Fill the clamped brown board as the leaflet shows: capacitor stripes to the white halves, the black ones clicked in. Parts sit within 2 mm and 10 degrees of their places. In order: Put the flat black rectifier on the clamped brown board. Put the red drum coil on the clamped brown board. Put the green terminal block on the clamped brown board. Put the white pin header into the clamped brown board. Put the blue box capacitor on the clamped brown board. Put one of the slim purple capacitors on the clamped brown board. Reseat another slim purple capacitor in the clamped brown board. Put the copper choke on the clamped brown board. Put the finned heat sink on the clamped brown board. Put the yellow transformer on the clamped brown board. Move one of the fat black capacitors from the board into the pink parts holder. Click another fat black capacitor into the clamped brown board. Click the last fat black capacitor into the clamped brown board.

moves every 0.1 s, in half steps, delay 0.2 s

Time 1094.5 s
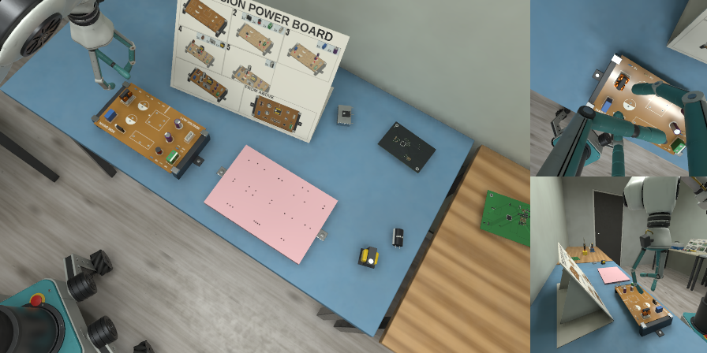C570 R420708391495600501584505446059t500554654i523514700m477513700e441577322

B471470501
B467466501
B463462500
R500496496 B459458500
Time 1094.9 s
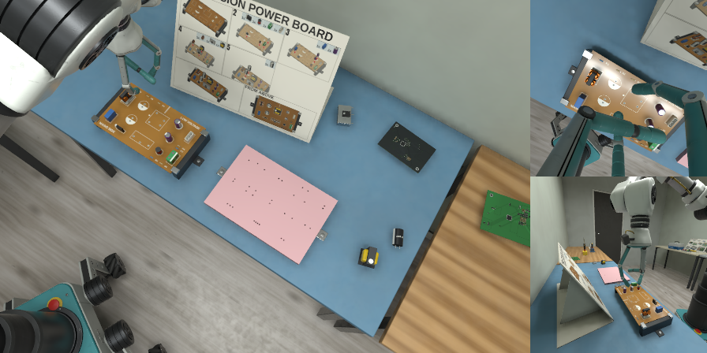C570 R437708387495600501584505446059t500554654i523514700m477513700e459578319

B456455500
B454453500
B452451500
B451450500
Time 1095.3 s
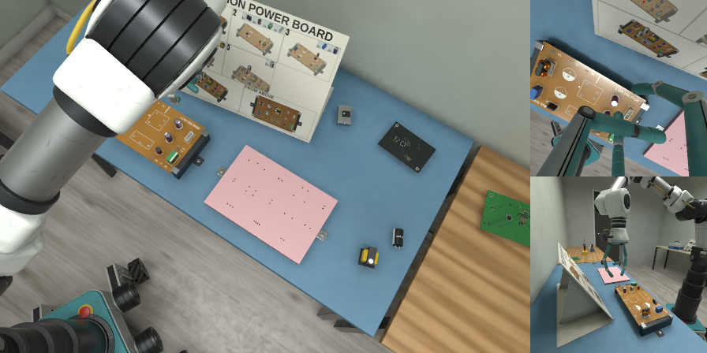C570 R464708381495600501584505446059t500554654i523514700m477513700e485578313

B451450500
B451450500
B452450500
B454452501
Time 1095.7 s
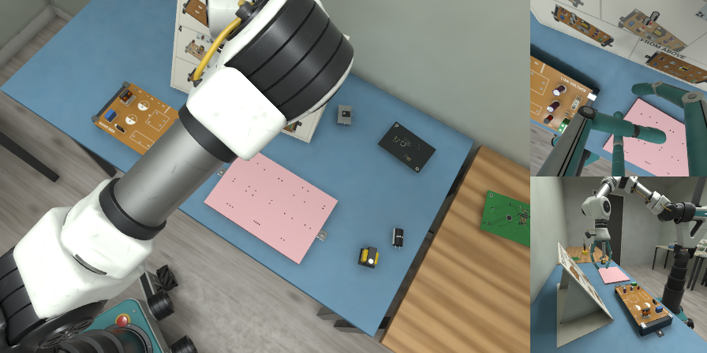C570 R494708374495600501584505446059t500554654i523514700m477513700e515577305

B456454501
B458457500
R496494497500500500500 B461460500
B465465500
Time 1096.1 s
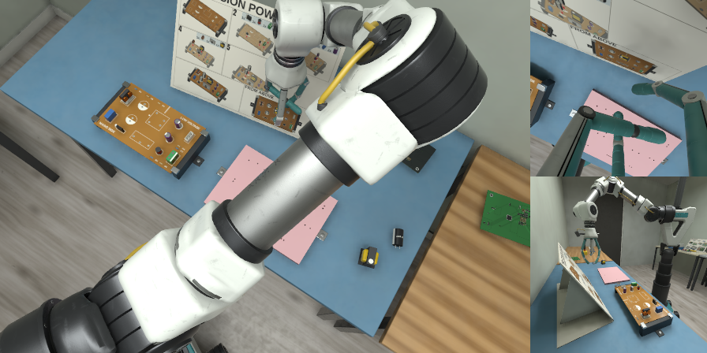C570 R522708368495600501584505446059t500554654i523514700m477513700e542577299

R496496497 B470469500
B474474500
B479478500
B485484500
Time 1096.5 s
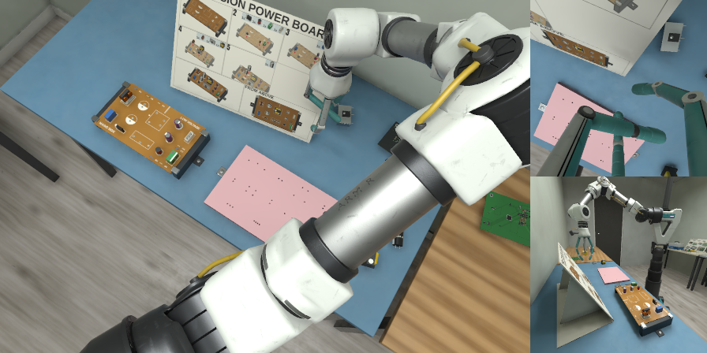C570 R541708363494600501584505446059t500554654i523514700m477513700e561577295

B490490500
B495495500
hold
hold
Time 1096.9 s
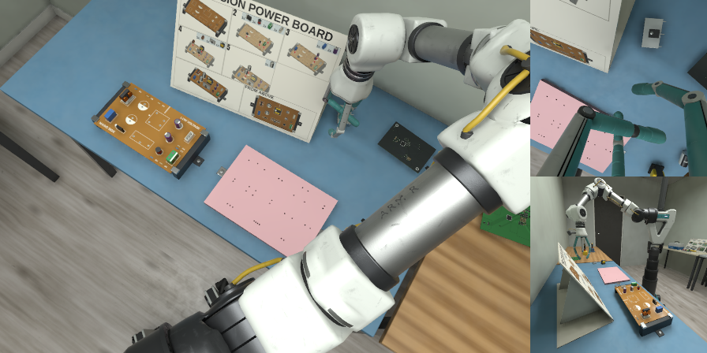C570 R548708361494600501584505446059t500554654i523514700m477513700e568576293

hold
hold
hold
hold
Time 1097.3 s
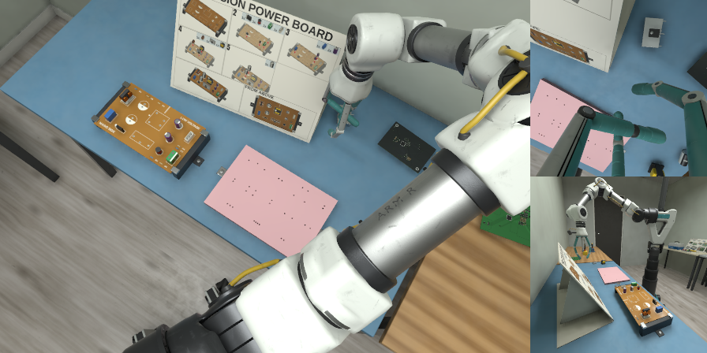C570 R547708361495600501584505446059t500554654i523514700m477513700e568577293

hold
hold
R529472524509484514500
R558454552517468527500
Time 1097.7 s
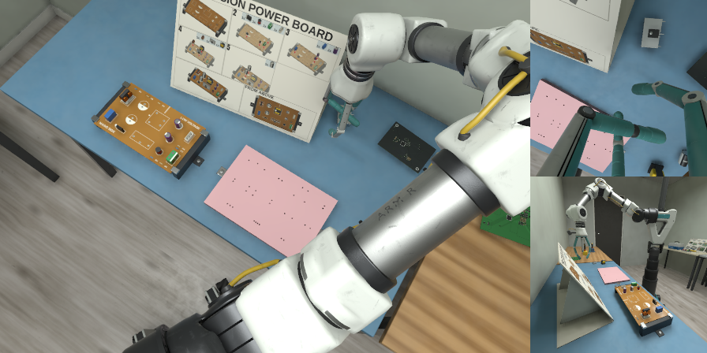C570 R547708361495600501584505446059t500554654i523514700m477513700e568577293

R586462574522454541500
R594496581522448547500
R578548576518452542500
R561588562515462535500
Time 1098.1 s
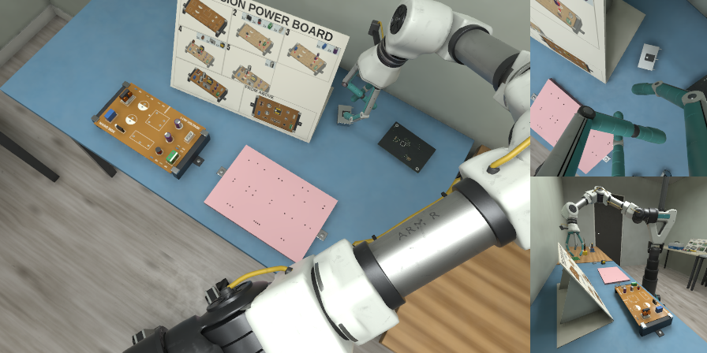C570 R559702373473596508590528468059t500554654i523514700m477513700e581593286

R536608538510476522500
R521608521508486512500
R511602508504492505500
R508594503504494503500
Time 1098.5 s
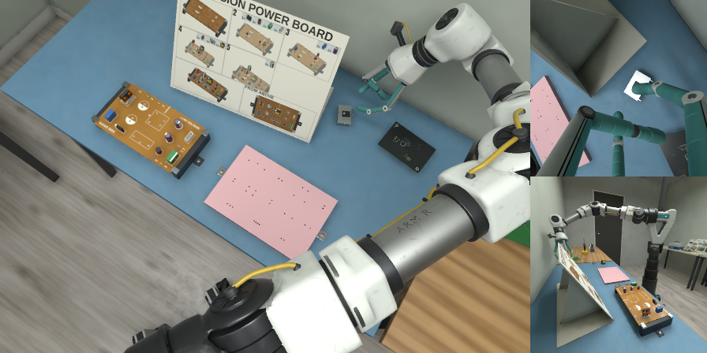C570 R566719382455589507588545486059t500554654i523514700m477513700e583617294

R504566500
R502532499
hold
hold
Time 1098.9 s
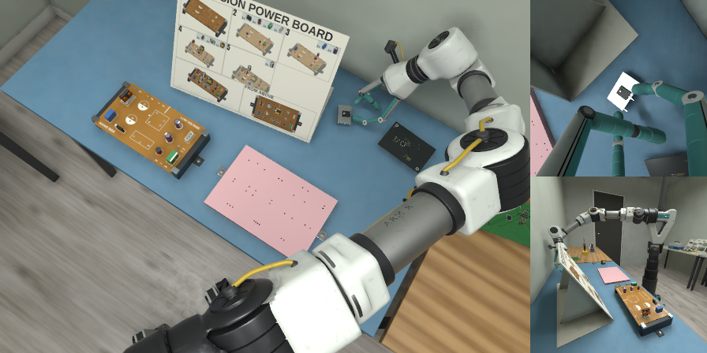C570 R567733383453588507588547490059t500554654i523514700m477513700e581627298

hold
Ri514507499m487508500
hold
Rm489507500
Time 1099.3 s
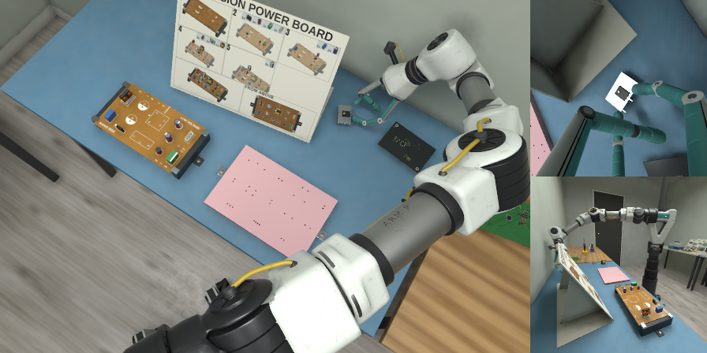C570 R567733383454588507588547489062t500554654i526515700m474514700e581627298

hold
hold
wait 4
R478516500496500500500
R461534503492500502500
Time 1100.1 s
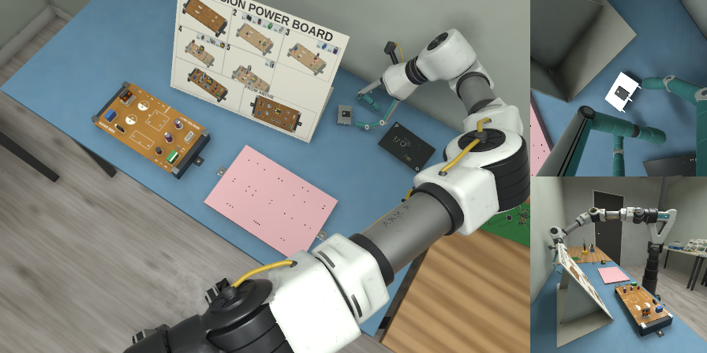C570 R567733383454588507588547489079t500554654i537521699m464521700e581627298

R455542504
R463532502
R479516499
hold
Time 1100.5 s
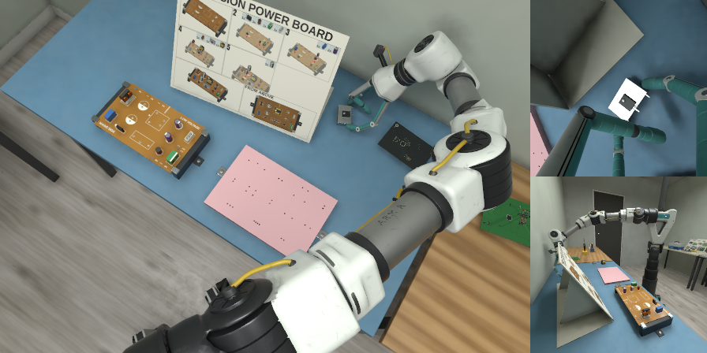C570 R561739384453588504587547488079t500554654i537521699m464521700e579634300

hold
R498496496
Ri500501501
Ri497499501m505497500
Ri496498500
Ri495498500
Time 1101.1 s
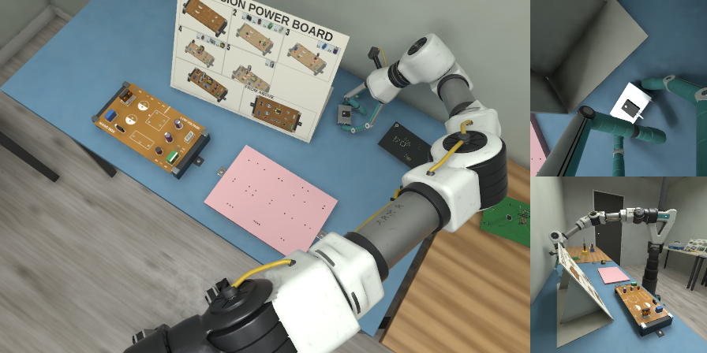C570 R560740384453588504587547488079t500554654i537521699m464521700e578635301

Ri495497500
Rm504498500
Ri494497499m506498499
Ri494498499m507498499
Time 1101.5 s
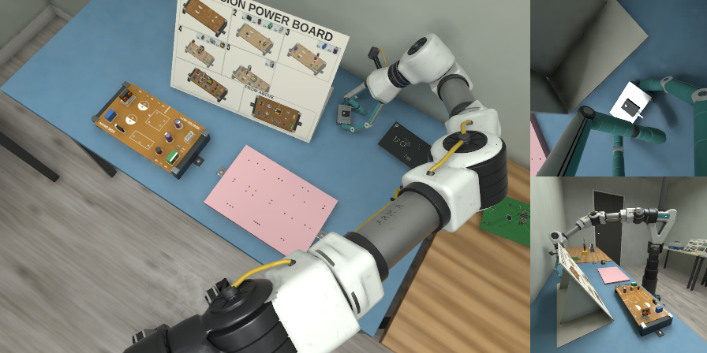C570 R560740384453588504587547488074t500554654i533519700m467518700e578635301

Ri493499499m507499499
Ri493500499m507500499
Ri492501499
hold
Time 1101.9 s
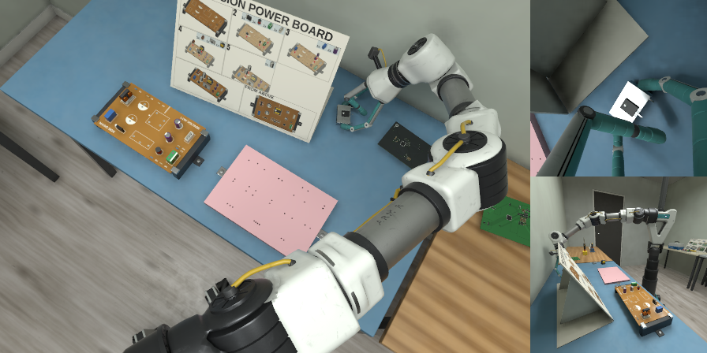C570 R560740384453588504587547488073t500554654i533518700m468518700e578635301

hold
R498484496
R498472496
R498464496
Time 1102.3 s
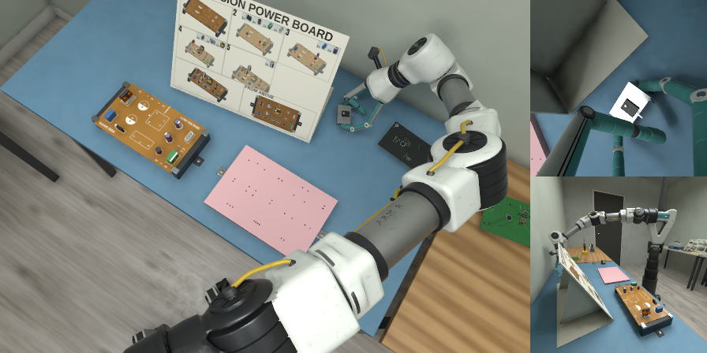C570 R560740384453588504587547488073t500554654i532519700m467518700e578635301

R498464496
R498474496
hold
hold
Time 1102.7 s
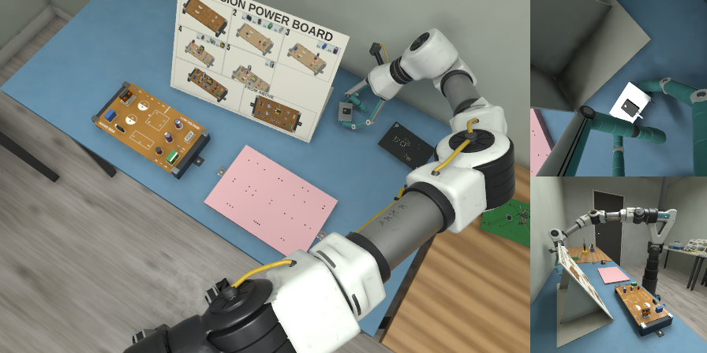C570 R560735384453588504587547488073t500554654i532520700m467518700e580631300

hold
R483462468500492500500
R465432437500484500500
R448428405500476500500
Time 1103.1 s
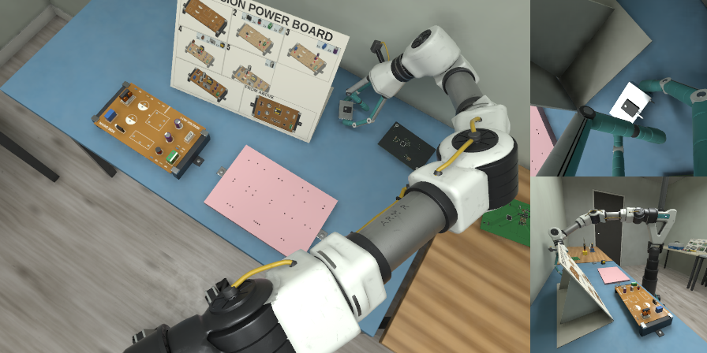C570 R560734384453588504587547488073t500554654i532520700m467518700e580629299

R435452387500472500500
R428480377500468500500
R427492375500468500500
R426496373498466501500
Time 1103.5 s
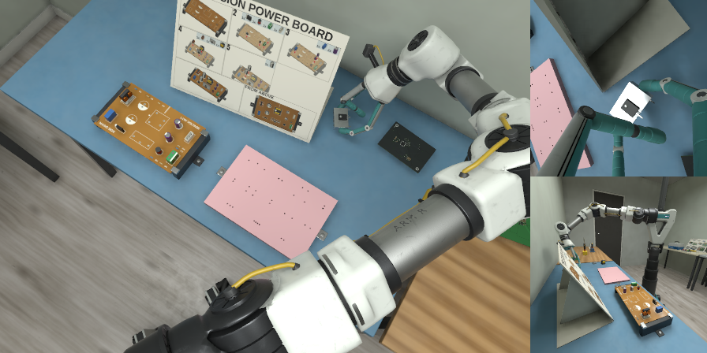C570 R551724368454589497589546501073t500554654i532520700m467518700e584610291

R425496372498466501500
R425496372499466503500
R425496372501468502500
R426500373501468502500
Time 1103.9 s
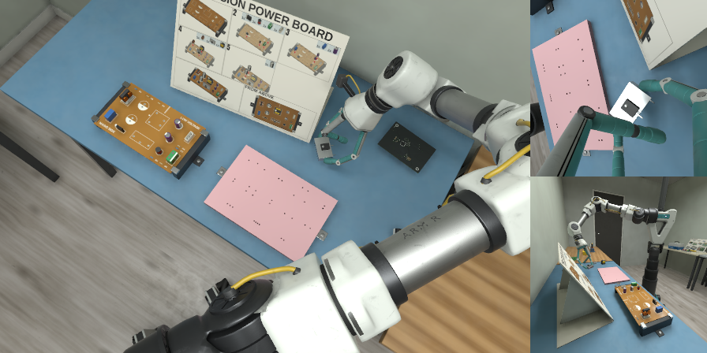C570 R538724345456589488587546518073t500554654i532520700m467518700e585600285

R427508375498468501500
R435528387498470501500
R446546406498474501500
R464550439
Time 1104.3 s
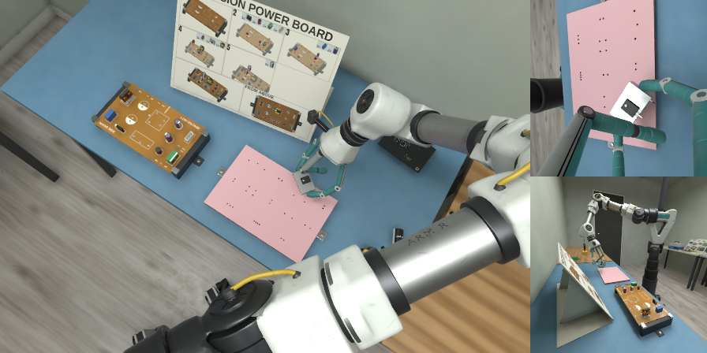C570 R525725323458589480581546535073t500554654i532520700m467518700e584595282

R482544471
R495526489500498500500
R498512496
hold
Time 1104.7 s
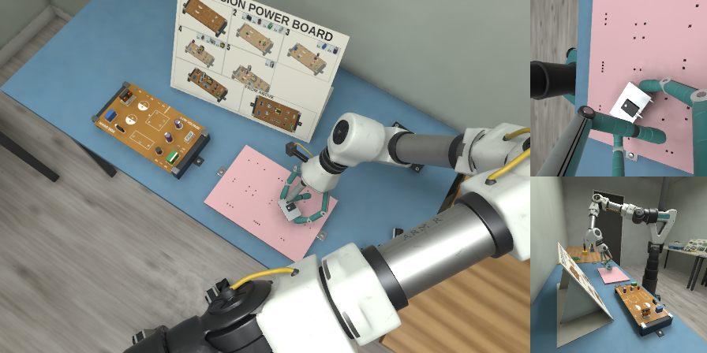C570 R520734313460588476578547542073t500554654i532520700m467518700e584600285

hold
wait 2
R499502498
R499506498501500497500
R499510498
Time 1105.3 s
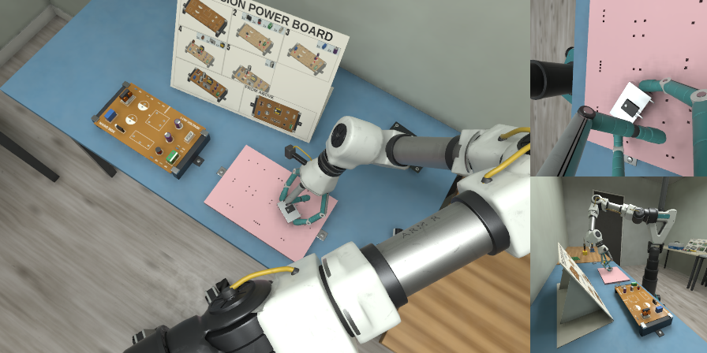C570 R520735313460588476578547542073t500554654i532520700m467518700e584601285

R499508498
hold
R499500498
hold
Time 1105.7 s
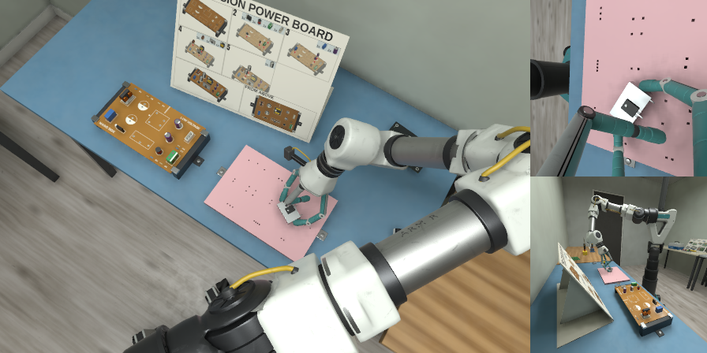C570 R520737313461589476578546542073t500554654i532520700m467518700e584602286

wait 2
Ri505503500m495503500
Ri506503500m494503500
Ri506503500m494503500
Ri506503500m495503500
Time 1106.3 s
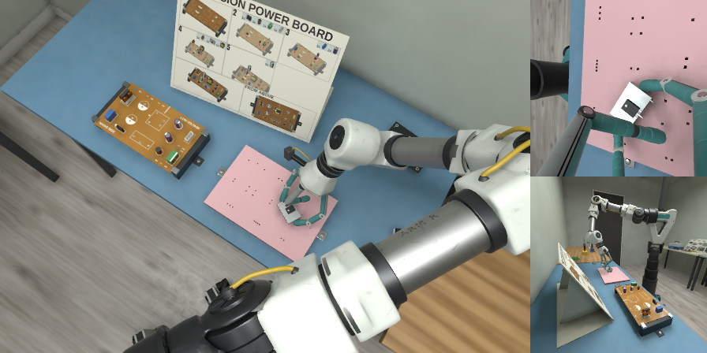C570 R520737313461589476578546542078t500554654i535521700m464520700e584602286

Ri505503500m499501500
Ri504503500
hold
Ri501503501
Ri500503501
Ri498502501
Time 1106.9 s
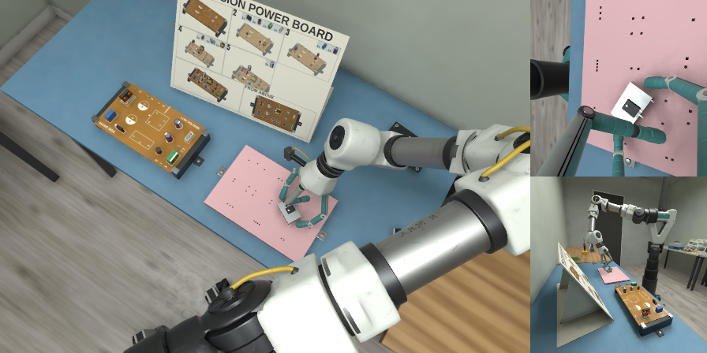C570 R520736313461589476578546543083t500554654i538523700m461522700e584602286

hold
R499500498i498502500
hold
R498498496
R498482496i498503499
R498460496
R497436499i501500499
R497426499i502498500
R496442497
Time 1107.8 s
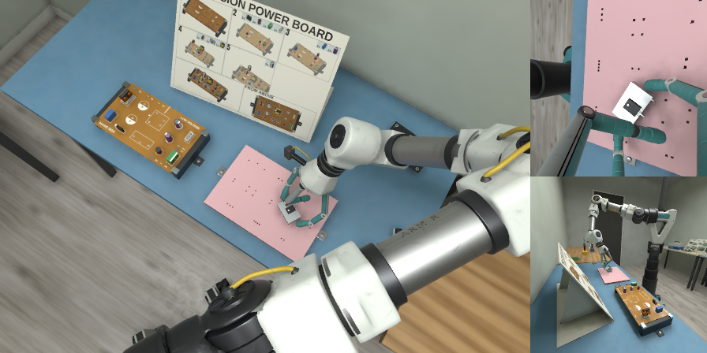C570 R520733313461589476578546543082t500554654i536525699m461522700e584598284

Ri501498500
hold
hold
hold
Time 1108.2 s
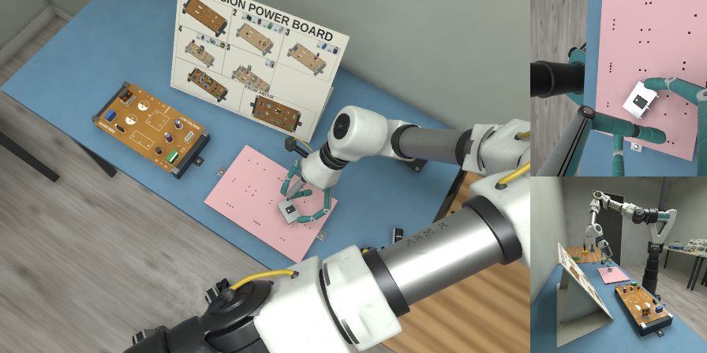C570 R520724313461589476578546543083t500554654i538523699m461522700e584593281

hold
hold
R500498500
hold
hold
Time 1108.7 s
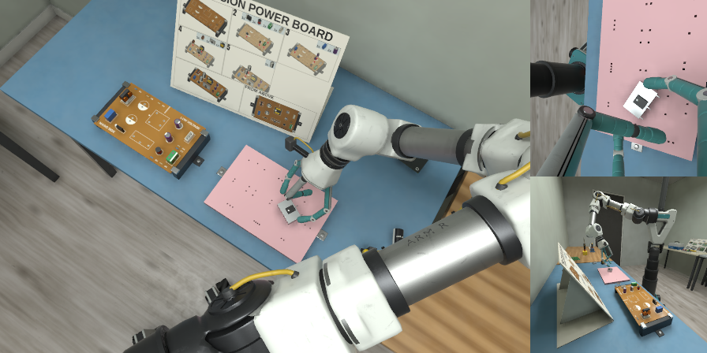C570 R520724313461589476578546542083t500554654i538522699m461522700e584593281

hold
B500501499
B499505492
R498498496 B498514480
B497525466
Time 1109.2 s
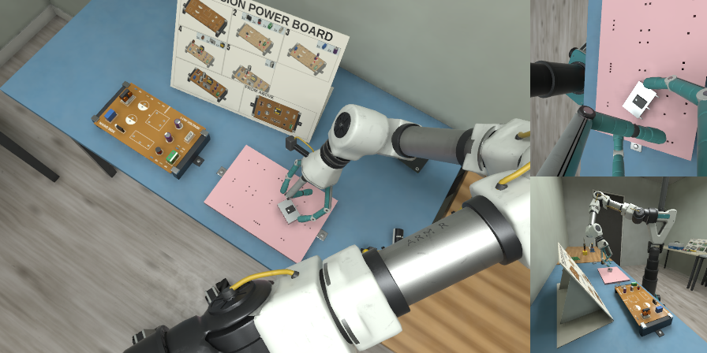C570 R520724313461589476578546542083t500554654i538522699m461522700e584593279

B496535452
B495543442
B495548434
B494551429
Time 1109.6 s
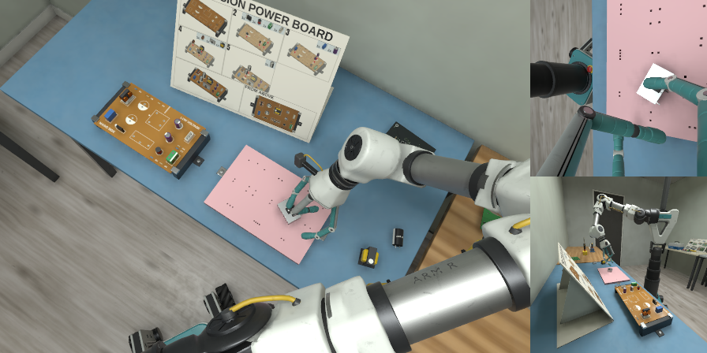C570 R522725298458589481582546533083t500554654i538522699m461522700e580592254

B494551427
B495550429
B496546435
B496540443
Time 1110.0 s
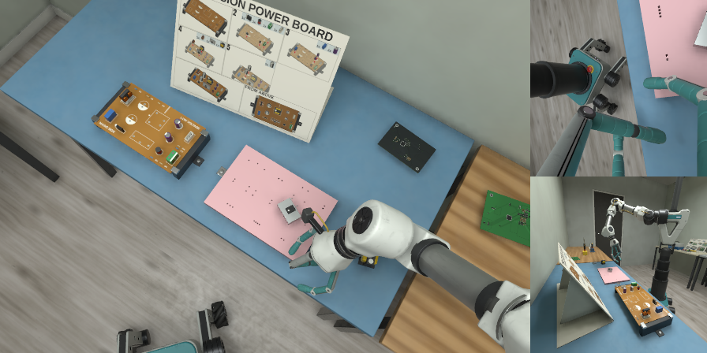C570 R520724270455589491588546514083t500554654i538522699m461522700e568593214

B496533453
B497524465
B498514480
hold
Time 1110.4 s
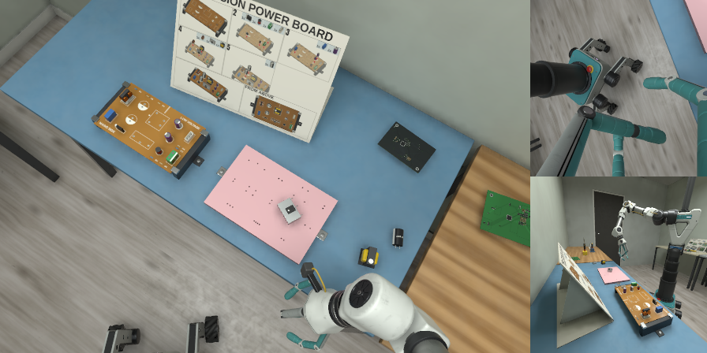C570 R515724250454589498589546500083t500554654i538522699m461522700e555593190

hold
hold
hold
hold
